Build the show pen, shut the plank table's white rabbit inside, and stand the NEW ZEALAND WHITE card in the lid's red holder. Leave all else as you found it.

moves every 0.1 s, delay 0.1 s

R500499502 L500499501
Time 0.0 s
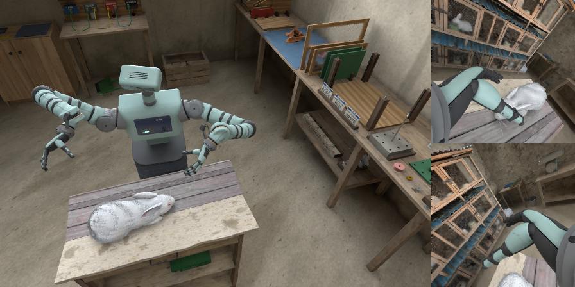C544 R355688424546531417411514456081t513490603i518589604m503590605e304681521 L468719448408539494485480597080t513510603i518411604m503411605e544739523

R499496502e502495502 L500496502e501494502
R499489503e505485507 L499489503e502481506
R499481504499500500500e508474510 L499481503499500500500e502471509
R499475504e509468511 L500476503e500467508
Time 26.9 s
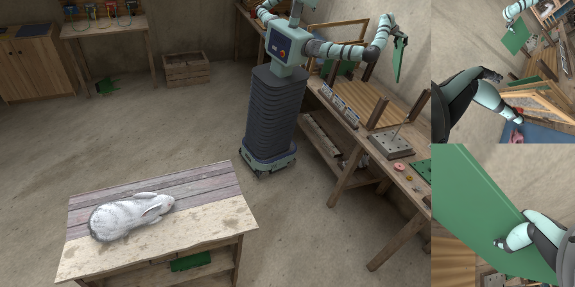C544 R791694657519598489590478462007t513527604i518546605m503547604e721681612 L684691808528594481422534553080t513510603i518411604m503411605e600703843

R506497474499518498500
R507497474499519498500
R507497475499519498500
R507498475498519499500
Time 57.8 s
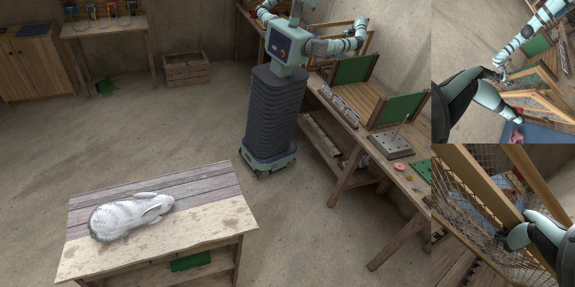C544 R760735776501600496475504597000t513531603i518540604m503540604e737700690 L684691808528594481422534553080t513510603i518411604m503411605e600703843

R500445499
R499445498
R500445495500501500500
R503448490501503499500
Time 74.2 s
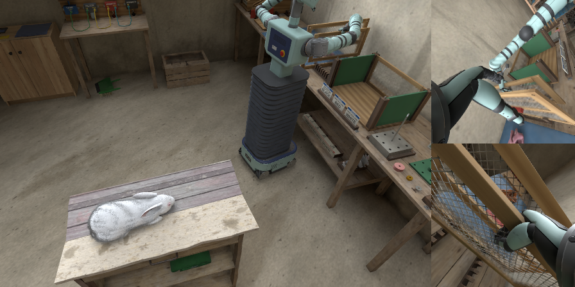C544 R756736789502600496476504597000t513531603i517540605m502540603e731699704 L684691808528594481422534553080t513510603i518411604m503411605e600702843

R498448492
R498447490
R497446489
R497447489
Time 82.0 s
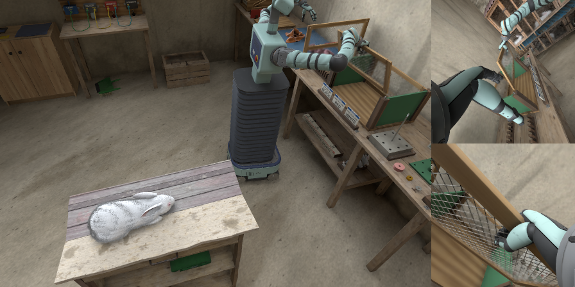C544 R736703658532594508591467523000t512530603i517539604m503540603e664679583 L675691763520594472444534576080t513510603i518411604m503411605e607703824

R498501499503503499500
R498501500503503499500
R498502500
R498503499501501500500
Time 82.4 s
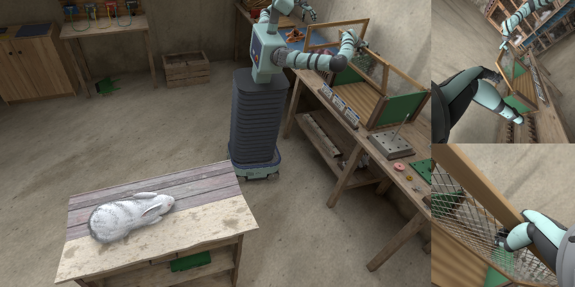C544 R736704658534594511592465518000t512530603i517539604m503540603e664679583 L675691763520594472444534576080t513510603i518411604m503411605e607703824

R498503498
R498503498
R498503499
R498501499
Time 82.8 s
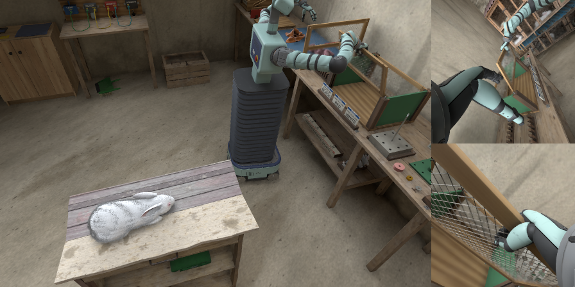C544 R736706657534594511592465517000t512530603i517539604m503540603e664681582 L675691763520594472444534576080t513510603i518411604m503411605e607703824

R498500498t503525488m501496498
R498499496
R498500497499501499500
R498501500
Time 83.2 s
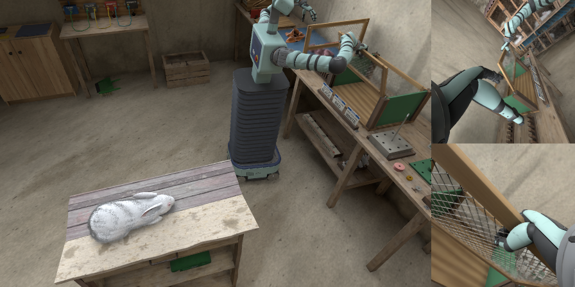C544 R735707656534594511592465517000t512530603i517539604m505541603e664681582 L675691763520594472444534576080t513510603i518411604m503411605e607703824

R496501502499500500500m499495497
R492501500499499500500
R498498501498499503500
R511495504497499510500
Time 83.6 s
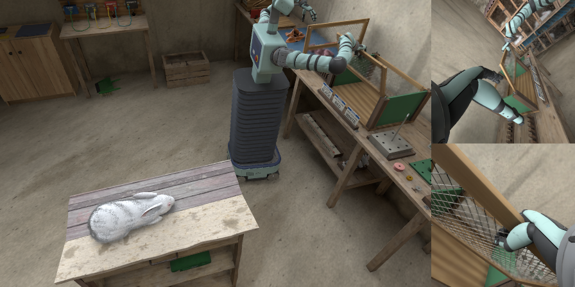C544 R734709657534594509592465518000t512531603i517540605m503541603e664681582 L675691763520594472444534576080t513510603i518411604m503411605e607703824

R521494506496500515500
R526495508496500517500i497479488m502495498
R527497508495500517500
R526498507495500517500
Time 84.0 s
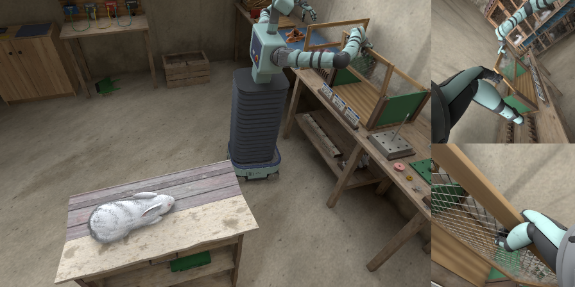C544 R744708660512599504597487520000t512531603i518539605m503541603e671679591 L675691763520594472444534576080t513510603i518411604m503411605e607703824

R519499505497500512500i497480489m500495497
R507498503499500505500
R500497500
hold
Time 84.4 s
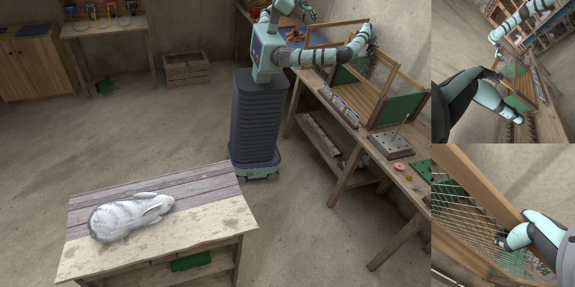C544 R750708662497600500598503520000t512531603i518539604m503540603e677678603 L675691763520594472444534576080t513510603i518411604m503411605e607703824

hold
hold
R499513499
R498529499
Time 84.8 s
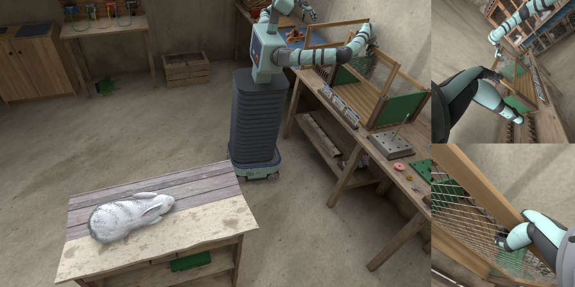C544 R750709661498600500598502520000t512530603i518538604m503540603e677678603 L675691763520594472444534576080t513510603i518411604m503411605e607703824

R498539499
R498545499
R498548499
R499548499
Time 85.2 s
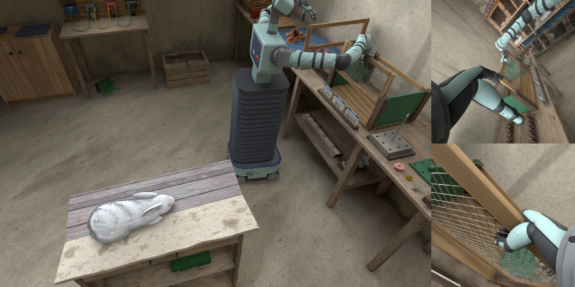C544 R750728661498600500598502520000t512530603i518539604m503540603e678686601 L675691763520594472444534576080t513510603i518411604m503411605e607703824

R499548500e501523500
R498548500e502522503
R498546499
R498542499
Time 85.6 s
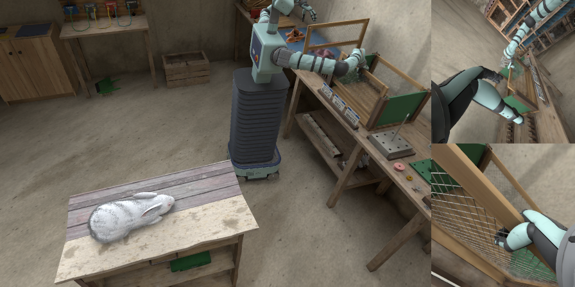C544 R750751661498600500598502520000t512530603i518539604m503540603e678697601 L675691763520594472444534576080t513510603i518411604m503411605e607703824

R499530499
R499518500
R498511500
R498507499
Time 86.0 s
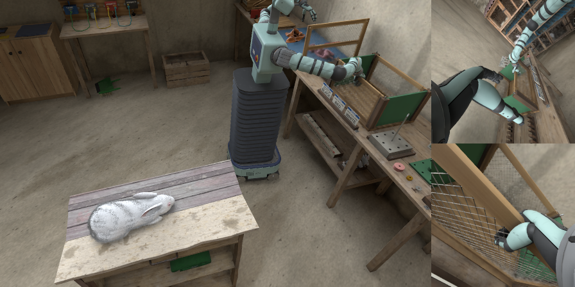C544 R750764661498600500598502520000t512531603i518539604m503540603e678705602 L675691763520594472444534576080t513510603i518411604m503411605e607703824

R498503499
R499500499
Rt504525487i497481489
hold
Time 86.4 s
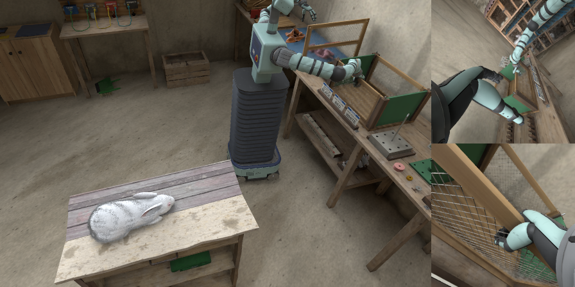C544 R750765661498600500598502520000t512531603i518539604m503540603e678706602 L674691763520594472444534576080t513510603i518411604m503411605e607703824

R499500499t503519492i498486492m501497498 L500499497501501500500
Rt501507498i499495498m500499499 L502501491503505498500
R499499499t500499500i500501500m500501500 L504504485506509496500
R499498499500500500500t500499500 L506507480508512494500
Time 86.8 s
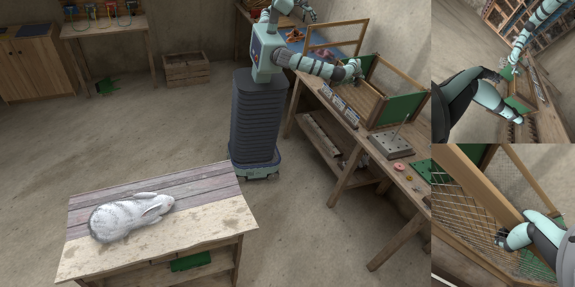C544 R750765661498600500598502520000t512530604i518540605m504541603e678706602 L675692761520595474449533580080t513510603i518411604m503411605e608702824

R499497499t500498500i500501501m500502500 L508508477508514494500
R499497499t500498500i500502501m500503500 L508507477508514494500
R499494499t500495500i500508501m499507501 L507507477509514493500
R498479499t500489500i500518499m500513501 L506507477509514493500
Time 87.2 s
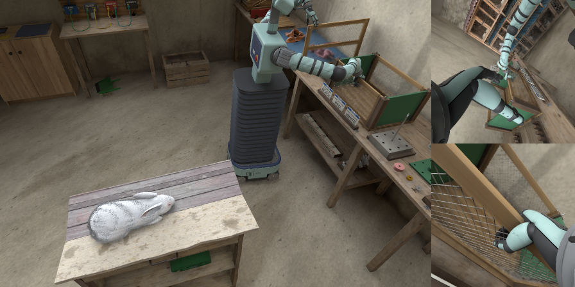C544 R750765661498600500598502520004t512527604i518542605m503544603e678706602 L679696752524595482470525592080t513510603i518411604m503411605e619703821

R498463499t500485501i500521500m500516502 L506508478508514493500
R499453499t500483500i500522500m500517501 L507508478508514494500
R499449500t501482500i500520500m500518501 L507508478509514494500
R499447500i500514500m500516500 L507508478509514493500
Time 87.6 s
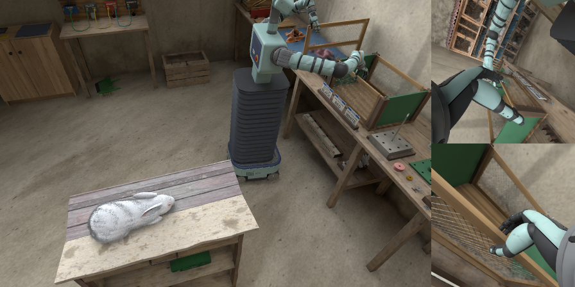C544 R750748661498600500598502520040t512511604i518565606m503562605e678699601 L683700742531595489492514599080t513510603i518411604m503411605e631704816

R498447502500500501500t500494500 L507508478508514493500
R493455508501500507500t500499500 L507508478508514494500
R489465517502500512500t500501500 L506508478509514494500e526504479
R487479522502499515500 L507508479509514494500
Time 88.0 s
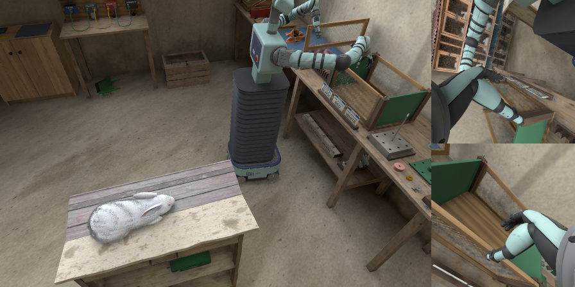C544 R748728664491600501598508520061t513502604i518575605m503575605e679688602 L687705733538592494515501599080t513510603i518411604m503411605e643705808

R486492525502499517500 L507508479508514494500
R485498525503500518500 L507508478508515493500
R485498525503500518500 L507508478509514493500
R484498524503500518500 L507508478509514494500
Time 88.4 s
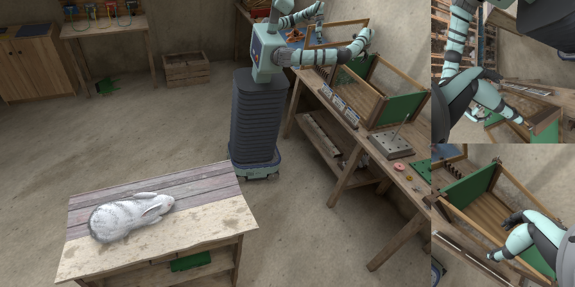C544 R742725675466594505592533522061t513503604i518575605m503575605e682684614 L691709723546589496536485592080t513510603i518411604m503411605e653706799

R484498524503500517500 L506508479509514494500
R484499525503500517500 L506508479508514493500
R485499524503500517500 L507508479508514493500
R486499522502500515500 L507509479509514494500
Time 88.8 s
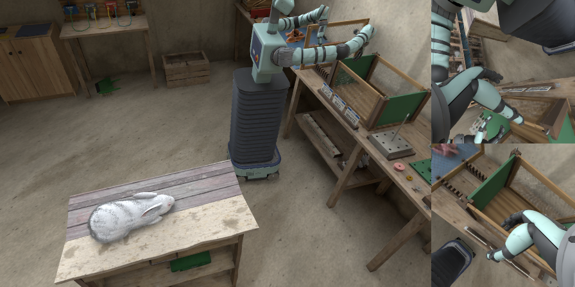C544 R735724687442581509580555524061t513503604i518575605m503575605e684685627 L695713714554584497553469579080t513510603i518411604m503411605e660705789

R488499517502500512500 L507508479509514494500e514503474
R492499509501499507500 L506508478508514493500
L506508478508514493500
R498498499500500500500 L507508479509514493500
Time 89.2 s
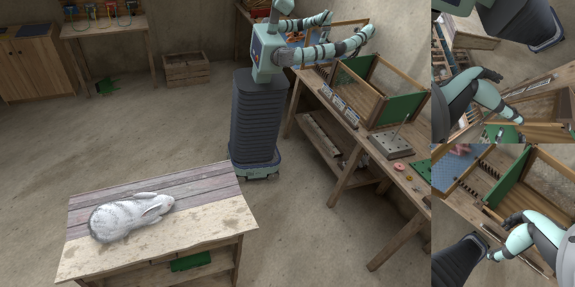C544 R731724693430571511570566526061t513503604i518575605m503575605e684686639 L698717704561579496564454561080t513510603i518411604m503411605e666706778

L507508479509514494500
L507508479509514494500
L507508479508514493500
L506507482507512494500
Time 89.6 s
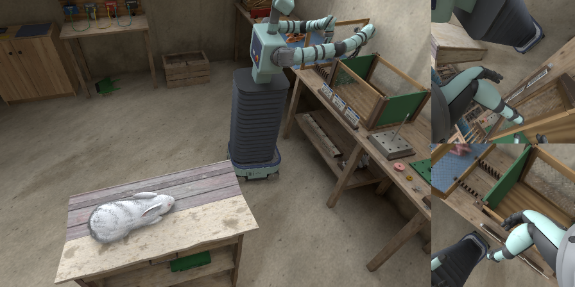C544 R731724693430571511571566526061t513503604i518575605m503575605e684686640 L702722695567574492570441539080t513510603i518411604m503411605e670705767

L504506486506510495500
L501502492503506497500
L499499498
hold
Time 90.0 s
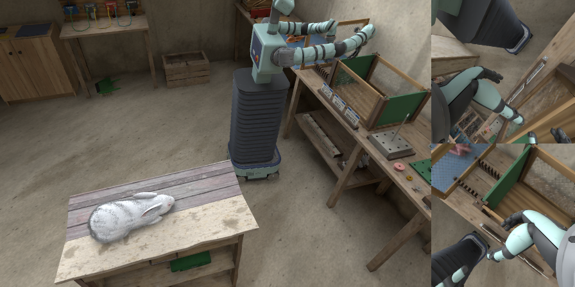C544 R731724693430571511571566526061t513503604i518575605m503575605e684686640 L704724689570571489571434526080t513510603i518411604m503411605e671706760

hold
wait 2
L499499501
hold
hold
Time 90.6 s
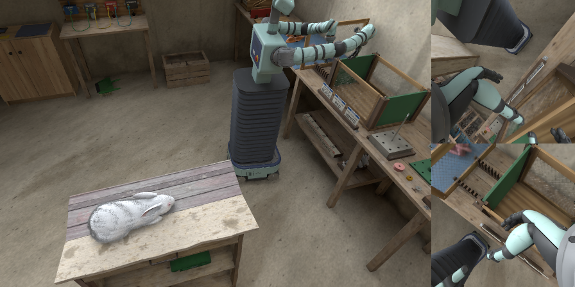C544 R731724693430571511571566526061t513503604i518575605m503575605e684686640 L704724690570571489571434526080t513510603i518411604m503411605e671706760

Lt512506498
Lt513514494
Lt514513493
Lt514509494
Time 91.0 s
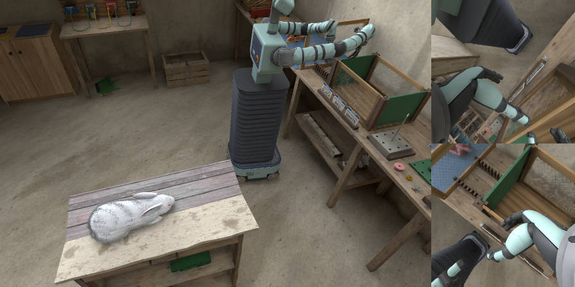C544 R731724693430571511571566526061t513503604i518575605m503575605e684686640 L704724690570571489571434526080t523518600i518411604m503411605e671706760

Lt513504495
Lt511502496
Lt512502495
hold
